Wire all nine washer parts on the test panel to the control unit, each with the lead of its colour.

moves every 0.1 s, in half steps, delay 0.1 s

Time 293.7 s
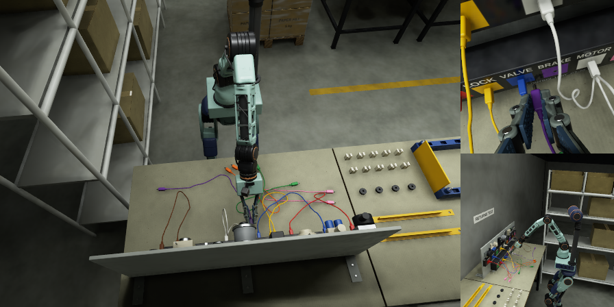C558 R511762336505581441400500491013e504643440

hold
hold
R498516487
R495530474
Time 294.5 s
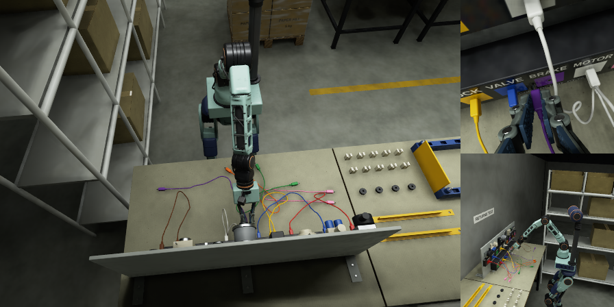C558 R507768331505581441400500491013e501648433

R472522497
R484526498
R494522494
R499514491
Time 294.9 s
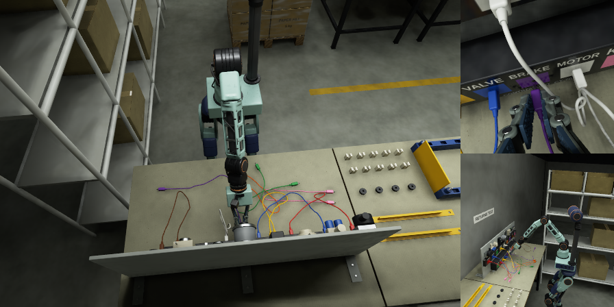C558 R502773330505581441400500491013e493650430

R501506487
R503504483
R503504479
R504500473
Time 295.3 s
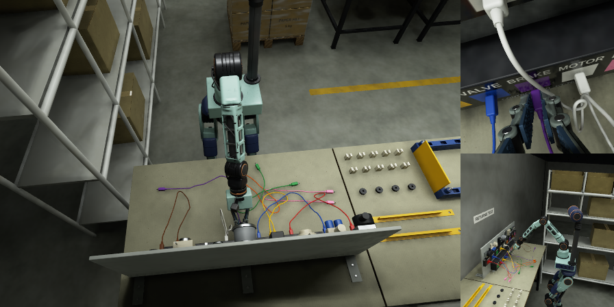C558 R502774327506581441400500491013e493652427

R502500467
R502500463
R501500466
R501500466
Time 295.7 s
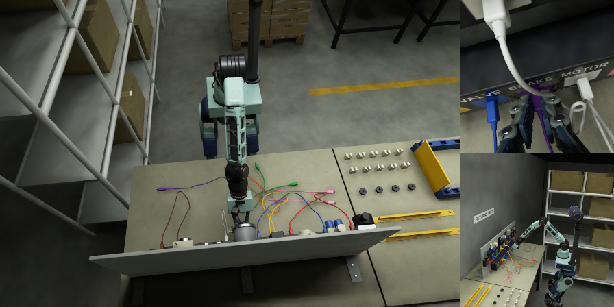C558 R502774325505582443400500491013e497654425

hold
hold
hold
R500498486
R498498504
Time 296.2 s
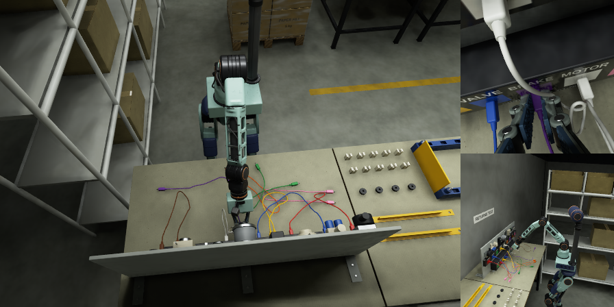C558 R502775325505582443400500491013e497655425

R497498507
hold
hold
R499496506500500500521
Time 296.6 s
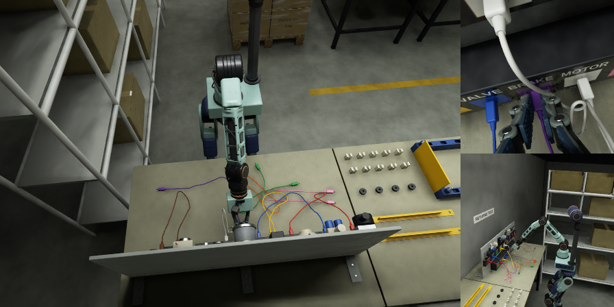C558 R502775325506581441400500491013e494653426

hold
hold
hold
R498498501
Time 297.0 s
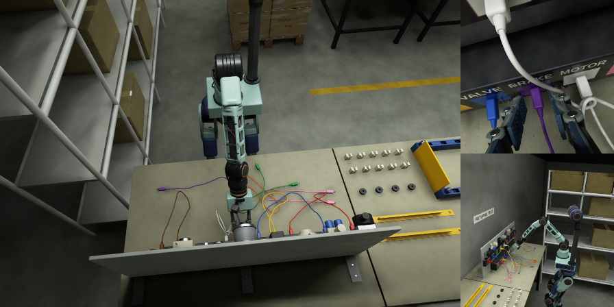C558 R502774326506581441400500491034e493653427

R498478518
R496456537
R496428558
R493414572
